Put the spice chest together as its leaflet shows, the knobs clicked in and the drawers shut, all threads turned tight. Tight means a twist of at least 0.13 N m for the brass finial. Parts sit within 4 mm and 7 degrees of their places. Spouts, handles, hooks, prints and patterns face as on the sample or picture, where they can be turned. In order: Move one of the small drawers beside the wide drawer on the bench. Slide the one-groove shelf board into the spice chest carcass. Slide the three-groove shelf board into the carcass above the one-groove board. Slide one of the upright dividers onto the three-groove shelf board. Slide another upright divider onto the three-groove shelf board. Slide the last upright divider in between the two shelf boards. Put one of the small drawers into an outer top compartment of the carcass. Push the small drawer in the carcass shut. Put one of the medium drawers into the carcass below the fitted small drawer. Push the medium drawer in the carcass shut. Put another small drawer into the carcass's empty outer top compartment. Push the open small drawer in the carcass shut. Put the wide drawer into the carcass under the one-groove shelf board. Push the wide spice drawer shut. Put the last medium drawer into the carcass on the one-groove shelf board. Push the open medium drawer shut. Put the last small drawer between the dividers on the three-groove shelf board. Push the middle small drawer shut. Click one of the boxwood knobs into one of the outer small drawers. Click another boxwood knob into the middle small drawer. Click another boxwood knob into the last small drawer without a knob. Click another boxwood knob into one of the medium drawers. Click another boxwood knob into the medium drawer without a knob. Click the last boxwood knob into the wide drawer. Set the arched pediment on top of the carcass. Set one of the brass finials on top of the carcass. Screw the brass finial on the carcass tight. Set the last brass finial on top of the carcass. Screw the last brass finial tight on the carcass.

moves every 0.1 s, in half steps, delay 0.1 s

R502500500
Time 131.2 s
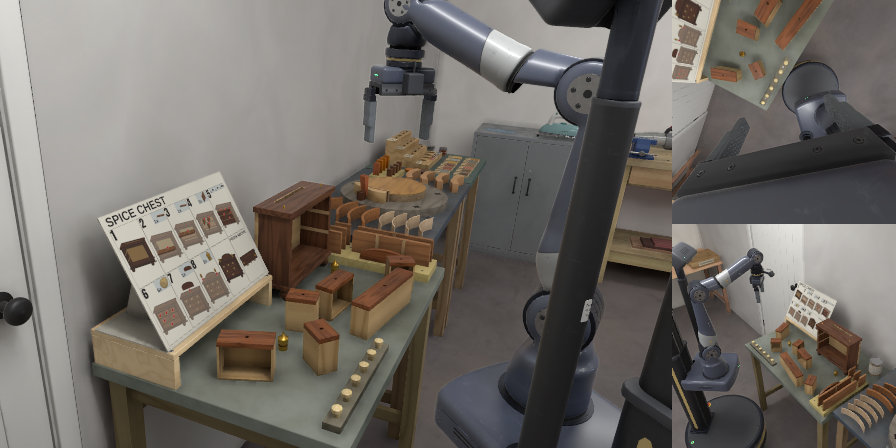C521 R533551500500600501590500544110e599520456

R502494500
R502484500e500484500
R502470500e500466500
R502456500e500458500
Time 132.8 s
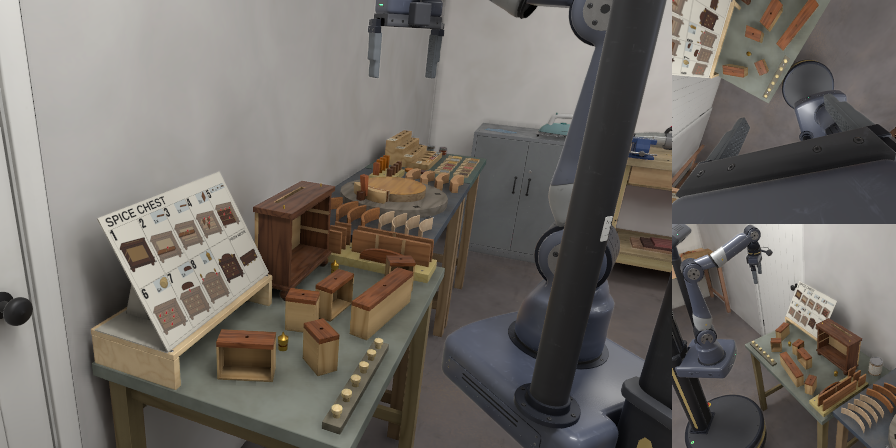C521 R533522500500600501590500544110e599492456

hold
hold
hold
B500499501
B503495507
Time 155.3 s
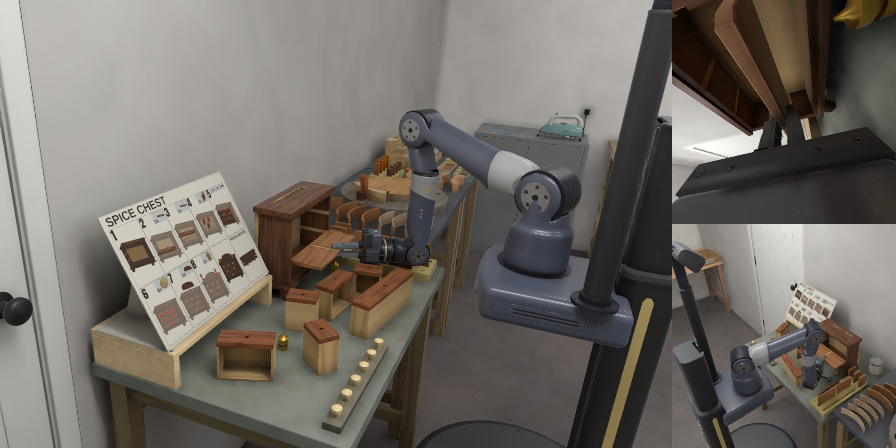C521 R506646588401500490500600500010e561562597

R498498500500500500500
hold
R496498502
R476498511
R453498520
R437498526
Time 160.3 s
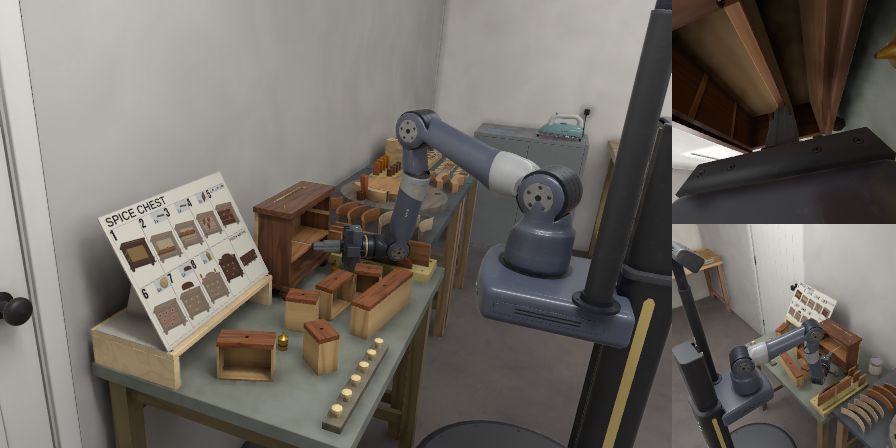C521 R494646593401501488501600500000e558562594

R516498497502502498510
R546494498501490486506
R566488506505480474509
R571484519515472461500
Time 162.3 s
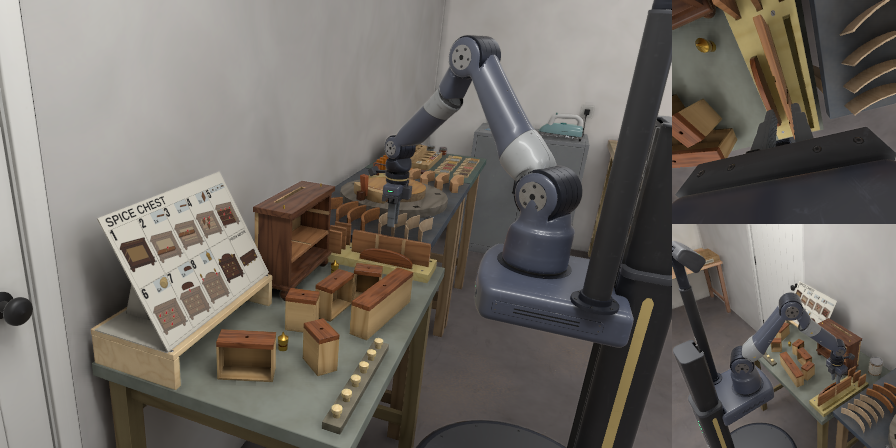C521 R551640626499600501538500592025e585516583

R502510498
R502504498
hold
hold
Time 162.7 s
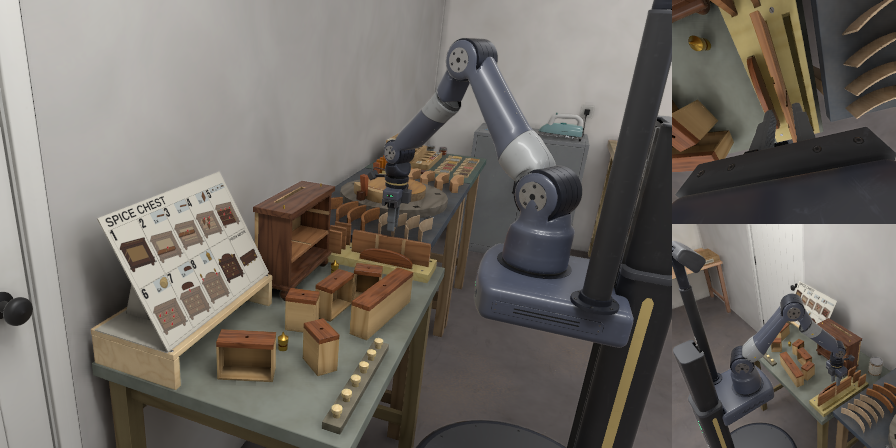C521 R551642626500600501537499593026e584517584

hold
R502522500
R502542500500502500497
R500552498
R500546498
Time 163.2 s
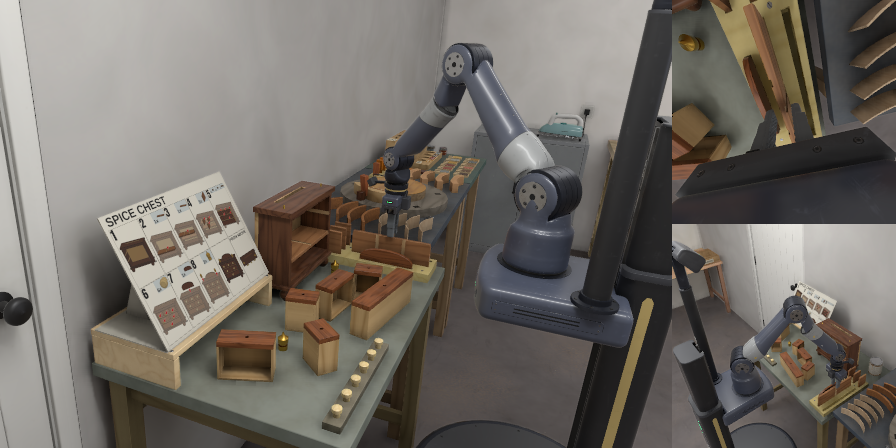C521 R551648626500600501538499592023e582520586

R502540498
R502528500
R502514500
hold
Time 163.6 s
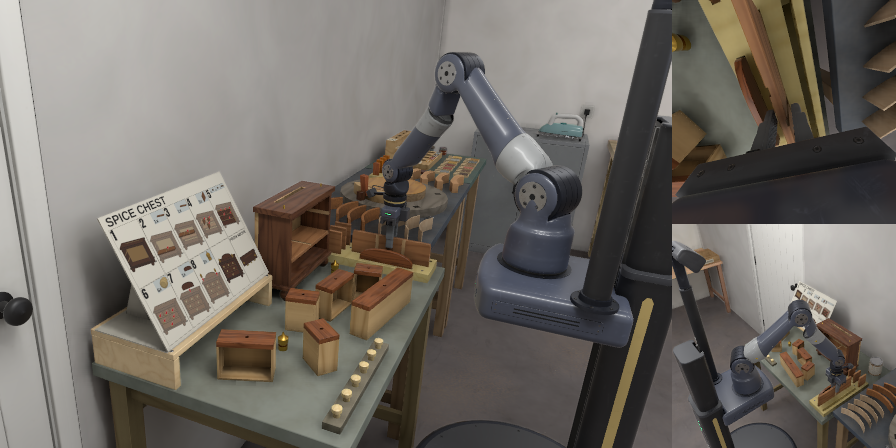C521 R551656626500600501538499592023e579525590

hold
R500498498500500500477
hold
hold
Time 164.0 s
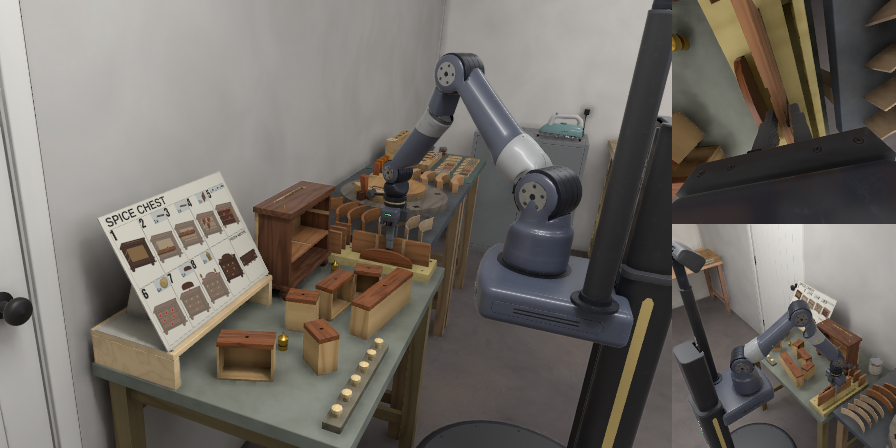C521 R551657626500600501538499592017e579526590

hold
hold
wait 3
R502478500
R502456500
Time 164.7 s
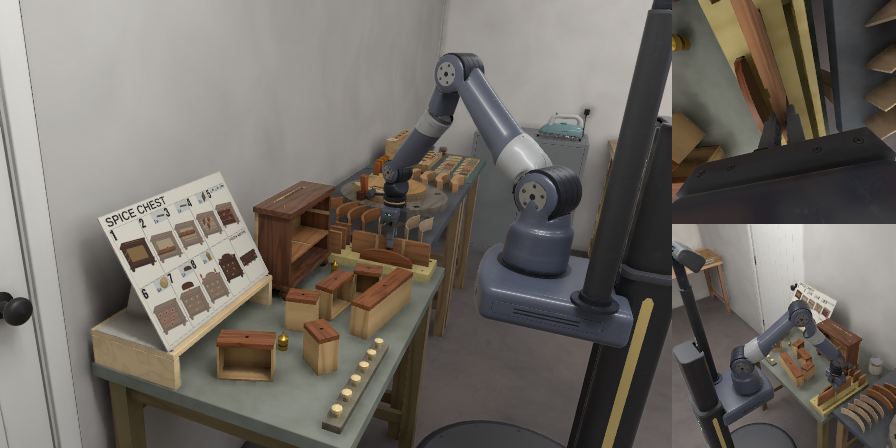C521 R551656626500600501538499592010e579526590

R502438496502504504500
R502430490506510508500
R501418480517524515500
R499412468525538523500
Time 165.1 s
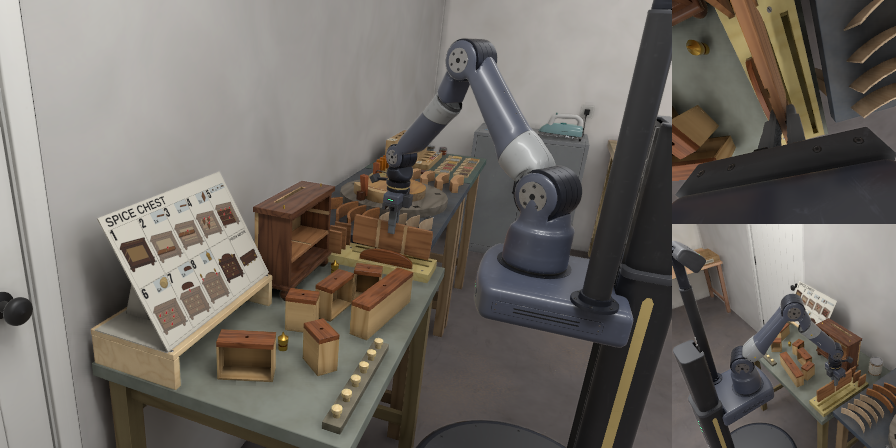C521 R551645625497600503542498591010e584517584

R499410462525540531500
R495406460527536539500
R492402454532520543500
R486406448536502543500
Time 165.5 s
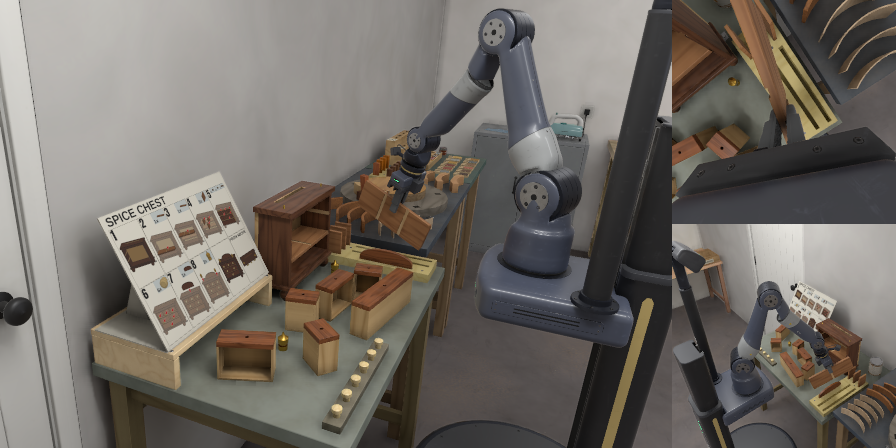C521 R550622616475592529568496574010e596501565

R474418441538490543500
R462438435538484543500
R450480442524490543500
R440514448508498546500
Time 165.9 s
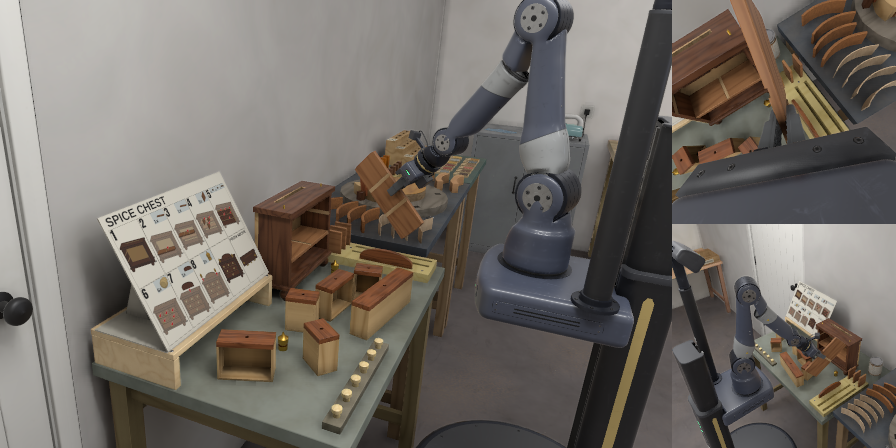C521 R544607603445569548564497577010e609494547

R442534458490508550500
R451538466474518555500
R455540472462520557500
R457536476460520553500
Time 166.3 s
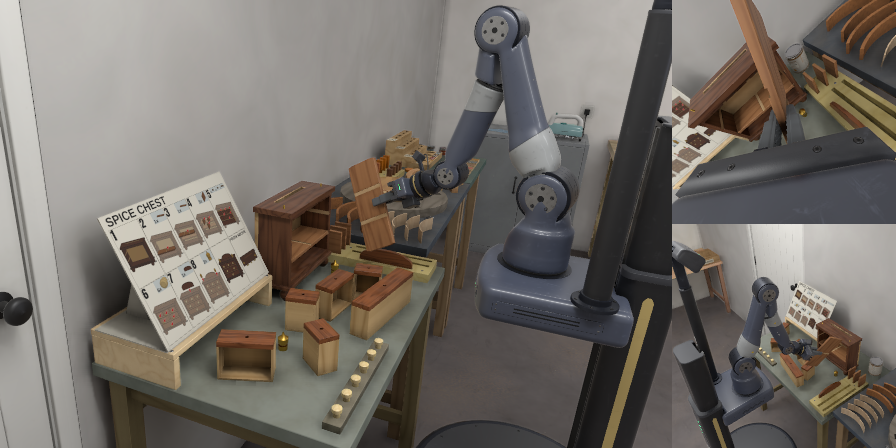C521 R534613595429551548566525571010e591500556

R461534477458518554500
R463534477456516554500
R465534479456512554500
R465532479456508556500
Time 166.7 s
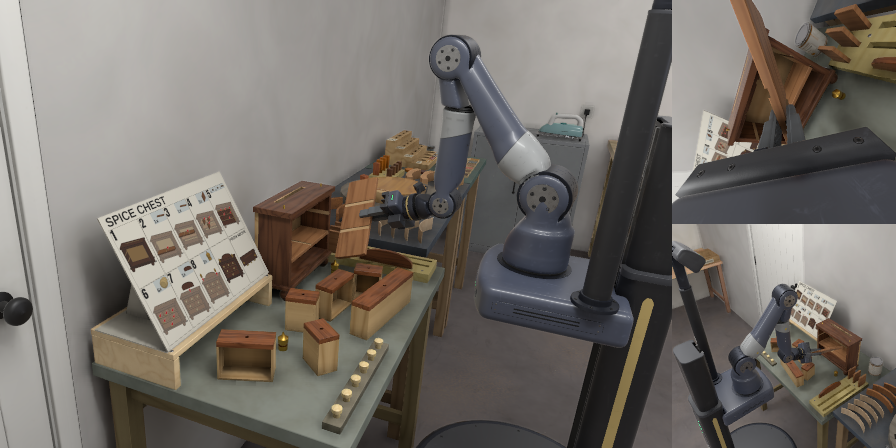C521 R524622589416533544552574543010e570516566

R467532481456506556500
R469528483458504554500
R466524487462500551500
R464520493470498545500
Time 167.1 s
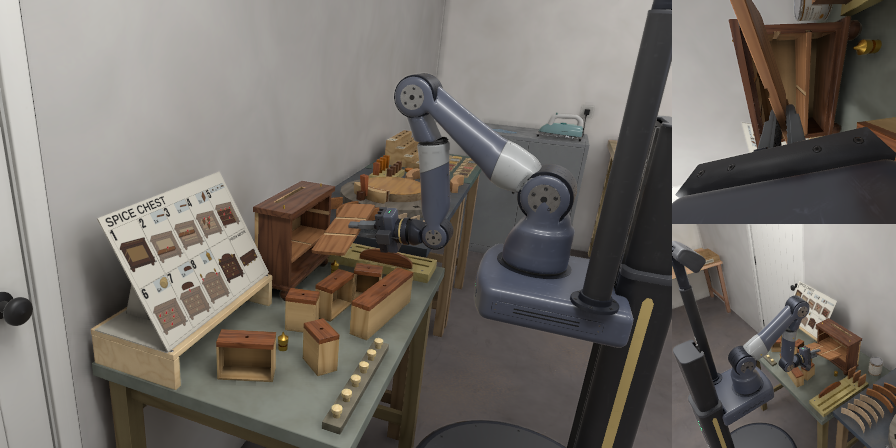C521 R518628585409514540522596516010e553538571

R466510501481498529500
R472502507492498512500
R482498507
R492498504
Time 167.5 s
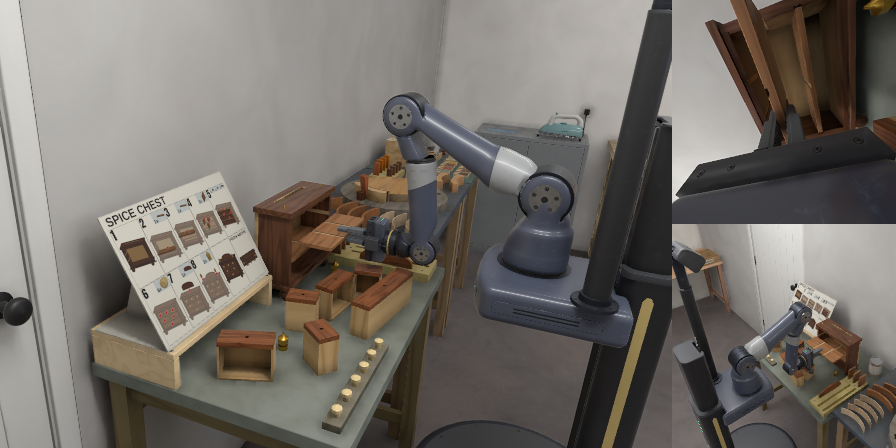C521 R510631585407499538499600500010e547549571

R498498502
R500498502
hold
hold
hold
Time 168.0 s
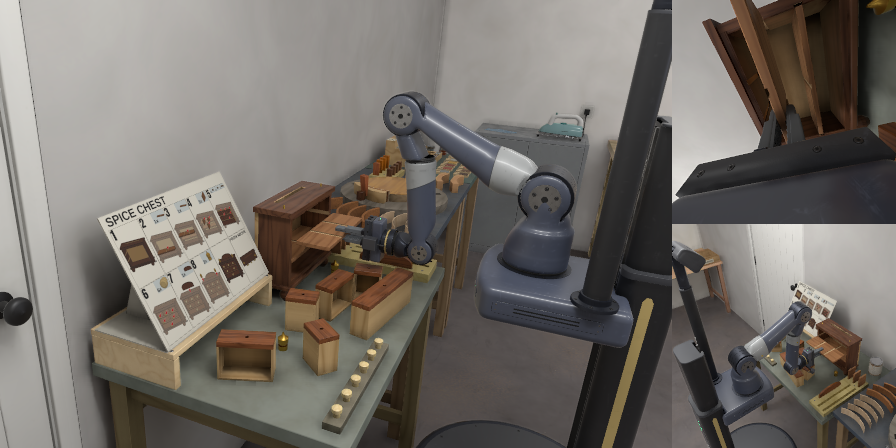C521 R509631585407499537499600500010e547549571

R494496502
R486496506
R486496506
R490496504
R490498504
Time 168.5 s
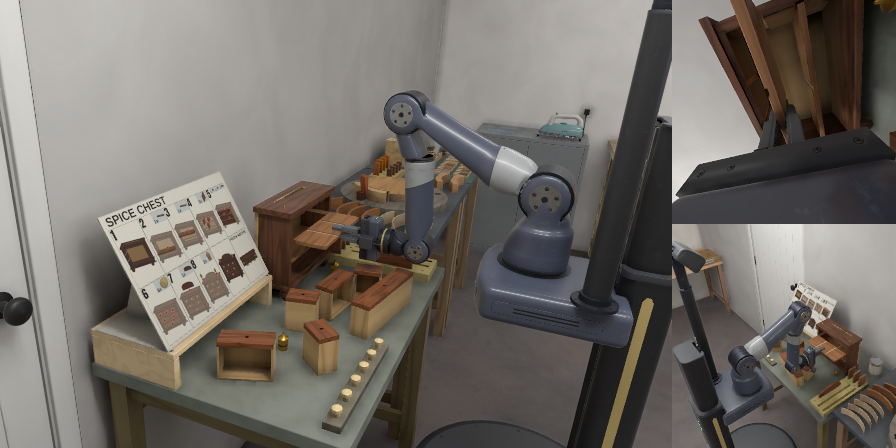C521 R507631586407499537499600501010e547548571

R488498506
R492498506
hold
hold
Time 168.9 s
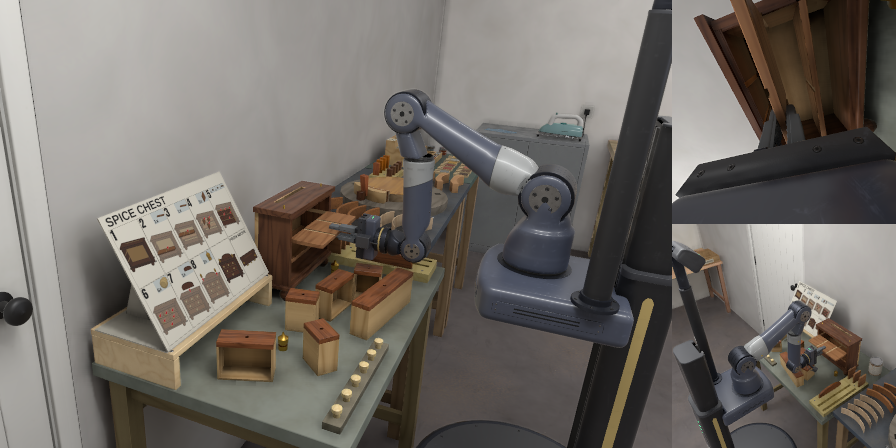C521 R504630587407499537499600500010e547547571

R474498511
R451498522
R435498528
R431498528
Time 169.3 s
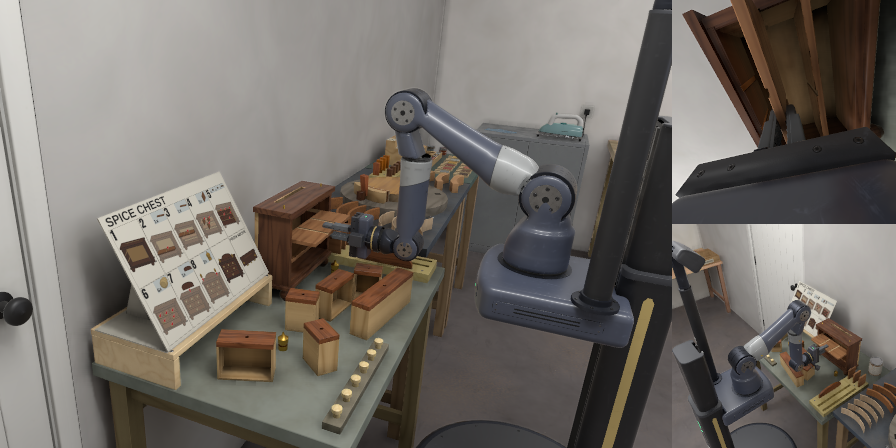C521 R498630590407499537499600500010e547547570

R441498524
R459498517500500500510
R476498511
hold
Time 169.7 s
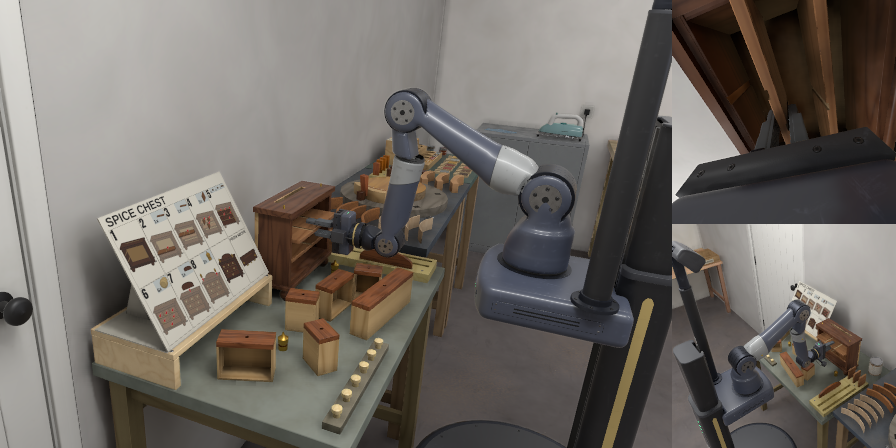C521 R489630594407499538499600501016e547546569

hold
R506500498
R520500491
R535498485
